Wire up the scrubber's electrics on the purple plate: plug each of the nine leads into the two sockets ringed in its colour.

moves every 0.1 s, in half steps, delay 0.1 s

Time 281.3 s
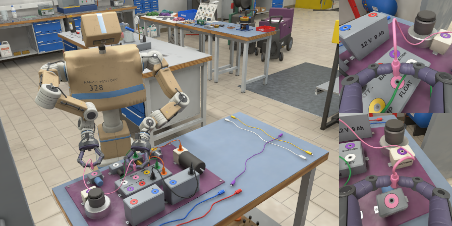C526 R401703536522550416403500475007t500486630i500510630e355629572 L450703528477544414403500526006t500512629i500490630e504672634

L497510503496500501500
L497526503494500500500
L499534504494500500500e491510504
L496532505
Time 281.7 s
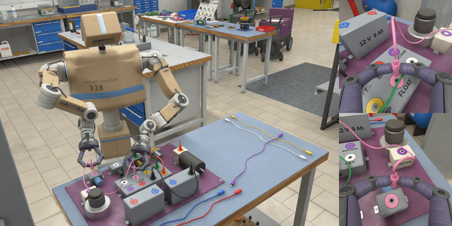C526 R401703536522550416403500475007t500486630i500510630e355629572 L449707528476542412404501526006t500512629i500490630e503673635

L489518516
L477506529
L476498531
L481498523
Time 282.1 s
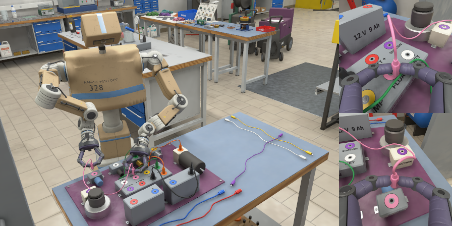C526 R401703536522550416403500475007t500486630i500510630e355629572 L447710532476541412404501526006t500512629i500490630e502676636

L490498512
L497494503
L509480490
L519464478
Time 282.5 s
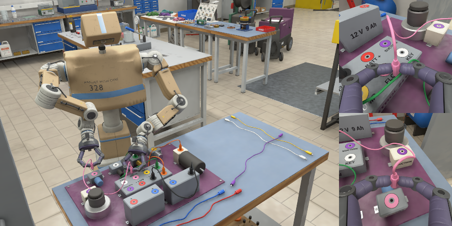C526 R401703536522550416403500475007t500486630i500510630e355629572 L445710533476541412404501526006t500512629i500490630e502677638

L522460475
L519464478
L510478488
L503488497
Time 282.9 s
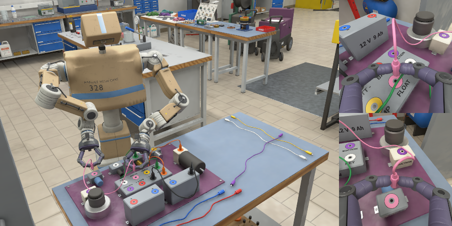C526 R401703536522550416403500475007t500486630i500510630e355629572 L449703528476541412403501526006t500512629i500490630e503674635

hold
hold
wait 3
L493510510e498500499
L486524519
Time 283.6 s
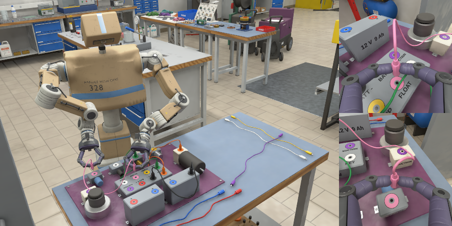C526 R401703536522550416403500475007t500486630i500510630e355629572 L450703528476541412403501526006t500512629i500490630e504673635

L487534517
L491534508
L497522482
L504508457
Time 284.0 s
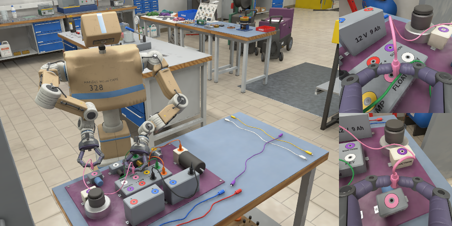C526 R401703536522550416403500475007t500486630i500510630e355629572 L447709531476541412404501526006t500512629i500490630e502675636

L506496452
L504496466
L503496484
R498496506 L500494500
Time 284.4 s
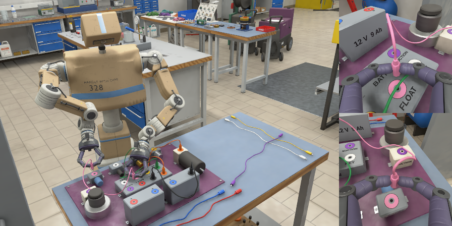C526 R401703536522550416403500475007t500486630i500510630e355629572 L448710522476541412403501526006t500512629i500490630e497674631

L503478518e520492504
L505464533
L504460535
L504466530
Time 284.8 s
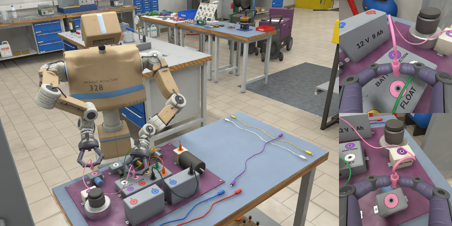C526 R401703536522550416403500475007t500486630i500510630e355629572 L449707525476541412403501526006t500512629i500490630e500673632

L501478517
L500490508
hold
L499498502
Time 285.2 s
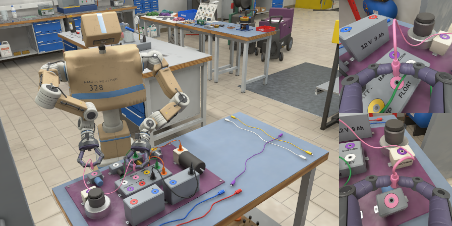C526 R401703536522550416403500475007t500486630i500510630e355629572 L450703528476541412403501526006t500512629i500490630e504672635

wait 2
R499504512 L499504502
R499512518 L499512502
R500522523499500502500 L499524502
R500528523499500504500 L499528502
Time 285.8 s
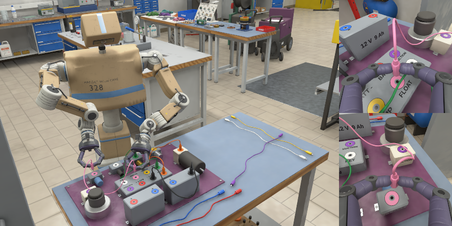C526 R401705537522550416403500474007t500486630i500510630e356631572 L450704528476541412403501526006t500512629i500490630e503673635

R499528516 L499524502
R499520510 L498518501
R496516505 L498514501
R498512506 L499512502
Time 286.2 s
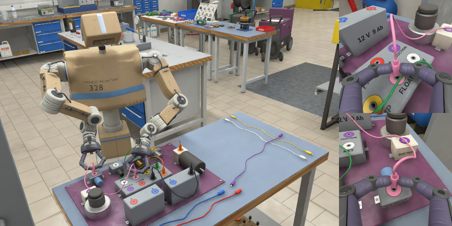C526 R401710540521550416403498475007t500486630i500510630e359637574 L450710528476541412404501526006t500512629i500490630e502675635

R498506506 L499508504
R498504506t500512493i500480486 L499506504t500477482i500535468
R499504504t500514491i500477483 L499508504
R499504504t500517489i500474479 L499510504
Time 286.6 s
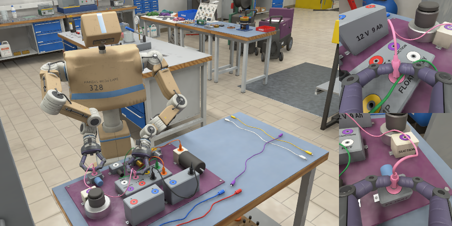C526 R401712540521550416403498475007t500486630i500510630e359638574 L450711528476541412403501526006t500512629i500490630e501675636

R497506503t500519487i500471476 L499512504
R497508503t500521485i500469472 L499516504
R497510503t500523483i500467468 L501518504
R499510504t500523482 L501520504
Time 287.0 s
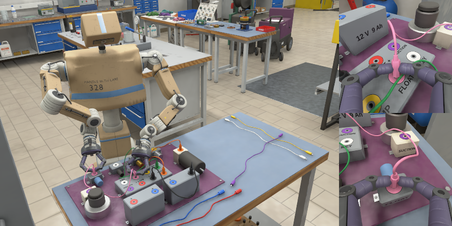C526 R401713540521550416403498474007t500487630i500510630e359638574 L450711528476540412403500526005t500512629i500490630e500676636

R499510504e494510500 L500524506
R497510503e488512499 L500526506e497500497
R497514503e488512499 L500528506e496500499
R497516503e494508500 L502528507
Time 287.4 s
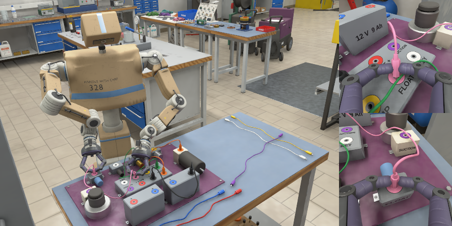C526 R401714540521549416403498474007t500487629i500511630e358639574 L449712528476540412403500526006t500512629i500490630e500675635

Ri500466470e498508501
L502526509
hold
L502524509
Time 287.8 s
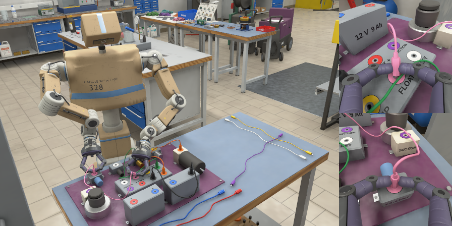C526 R401714540522549416403498474007t500487629i500511630e356640574 L449712527476540411403500526006t500512629i500490630e500675635

L502522509
R497512503 L500514506
R497508503e491510502 L499502502500500500500
R499504504500500500500e487514500 L499492502
R499502504e485514500 L500480500
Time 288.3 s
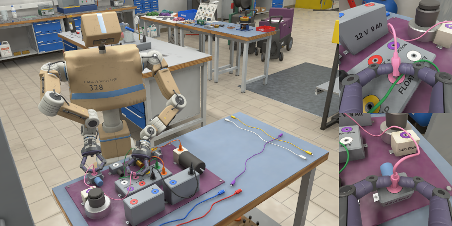C526 R401714540521550416403498474007t500487629i500511630e355640573 L449712528476541412404500526006t500512629i500490630e500675635

R499500504e494506500 L497464495
L494450492
L496454493t500476481i500535466
L496468493
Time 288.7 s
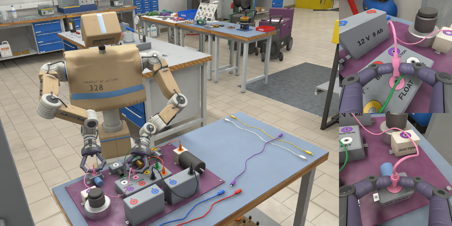C526 R401714540521550416403498474007t500487629i500511630e353642573 L449707526476540412403500526005t500512629i500490631e501673634

hold
hold
hold
L500502506491500504500
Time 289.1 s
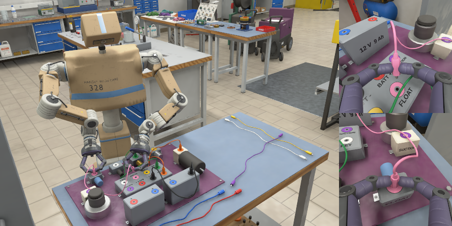C526 R401714540521549416403498474007t500487629i500511630e353642573 L449703525476540412403500526005t500512629i500490631e501672633

L501508511479500506500
L502516513466500509500
L502518513457500512500
L502518513452500513500
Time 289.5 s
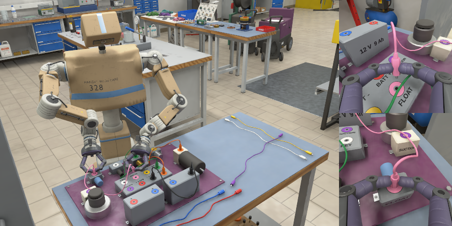C526 R401714540521549416403498474007t500487629i500511630e353642573 L449704526475528407404500526005t500512629i500490631e501676637

L503518511452498513500
L502522509466498509500
L500524508482500503500
R499498502 L501494496500500500500
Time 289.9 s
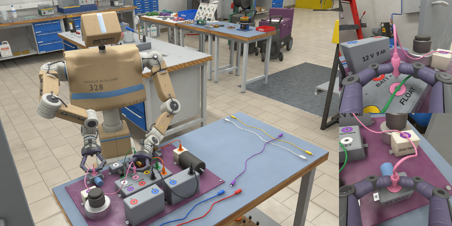C526 R401714540521549416403498474007t500487630i500511631e353642573 L449706528474500404404499526005t500512629i500490631e492684641

Rt500522481i500466468
hold
hold
hold
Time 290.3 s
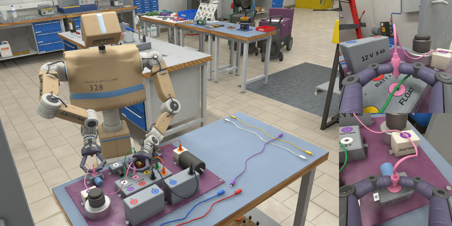C526 R401714540521549416403498474007t500487630i500511631e353642573 L449706528474500404404499526005t500512629i500490631e492683641

L500500500502500499500
L500502500509500498500
L499502502516500496500
L499502504521500494500
L499504502521500492500
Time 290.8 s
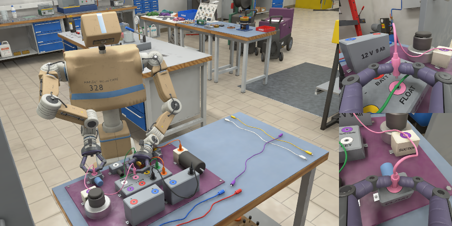C526 R401714540522550416403498474007t500487629i500511631e353643573 L450707527474506404403499526005t500512629i500490631e494683640

L498504501521500494500
L498508501516500494500
L498510501511500497500
L499510502
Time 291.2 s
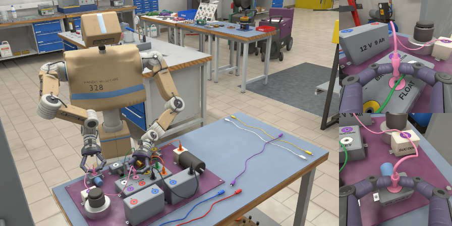C526 R401714540522550416403498474007t500487629i500511631e353643573 L450709527475520405403500526005t500512629i500490631e498680639

L499506502
hold
L498500501
hold
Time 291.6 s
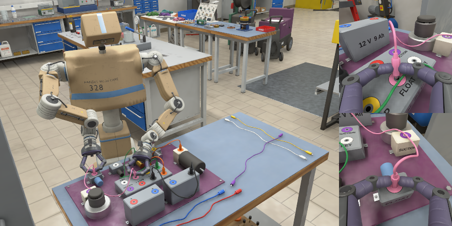C526 R401714540522550416403498474007t500487629i500511631e353643573 L450711527475523406403500526005t500512629i500490631e497680639

hold
hold
L499498502
L499500502
L499502502
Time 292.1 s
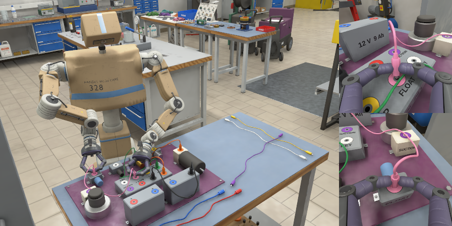C526 R401714540522550416403498474007t500487629i500511631e353643573 L449711527475523406403500526005t500512629i500490631e497680639

L499502502
L499502504
L500502506
L502502509
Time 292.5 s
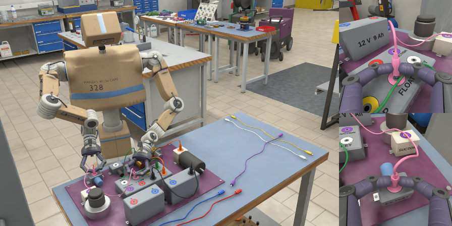C526 R401714540521550416403498474007t500487629i500511631e353643573 L449712527475523406403500526005t500512629i500490631e497681639

L501504511
hold
L502504509
hold
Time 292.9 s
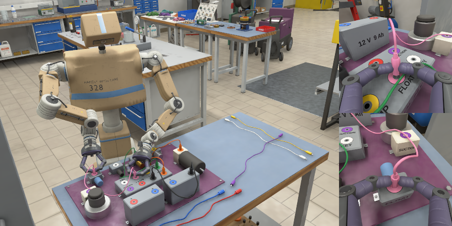C526 R401714540522550416403498474007t500487629i500511631e353643573 L450712528475522406403500526005t500512630i500490631e497681640

hold
hold
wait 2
L499502504500502500500
L499500502496502501500
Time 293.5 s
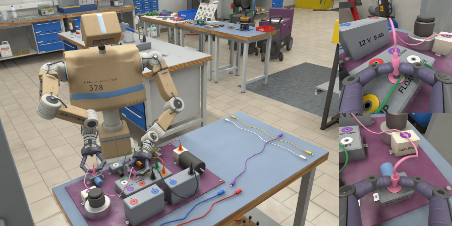C526 R401714540522550416403498474007t500487629i500511631e353643573 L450712528475522406403500526005t500512630i500490631e497681640

L499500502494500500500
L499502504494500500500
L501504504
hold
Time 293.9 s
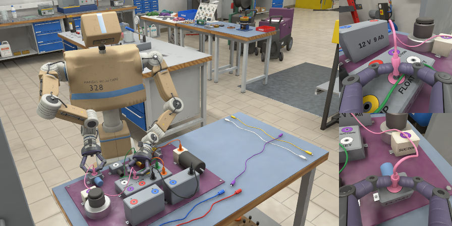C526 R401714540522550416403498474007t500487629i500511631e353643573 L449712528474518405404500526005t500512630i500490631e496682640

hold
hold
Rt500522483i500466467
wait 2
L501504504499500502500
L500504506496500501500
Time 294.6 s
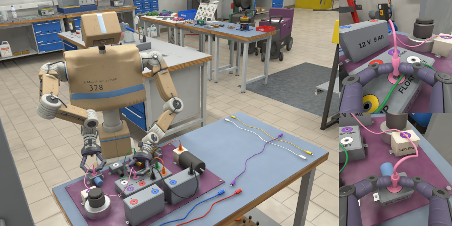C526 R401714540522549416403498474007t500487630i500511631e353643573 L449712528474518405404500526005t500512630i500490631e496682640

L500504506496500501500
L502506509496500501500
hold
hold
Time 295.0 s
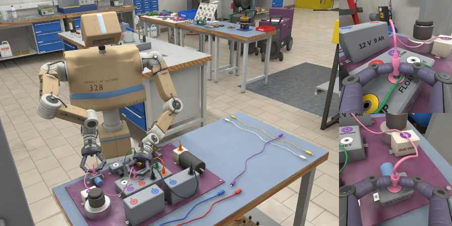C526 R401714540522550416403498474007t500487630i500511631e353643573 L450712528474515405404500526005t500512630i500490631e495683641

L502506509500500500500
hold
hold
L500508506t500475480i500536465
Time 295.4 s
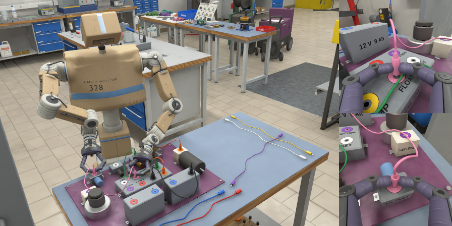C526 R401714540522550416403498474007t500487630i500511631e353643573 L450712528474513404404499526005t500512630i500490631e495683641

L500510506502500499500
hold
L500512506
hold
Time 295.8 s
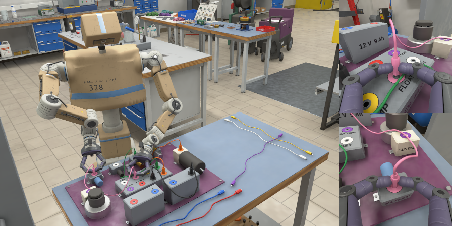C526 R401714540522549416403498474007t500487630i500511631e353642573 L450712528474514404404499526005t500511630i500490632e495683641

hold
Rt500517487i500472476 L501508504
Rt500506496i500488493
Rt500499500i500501500 L500504506
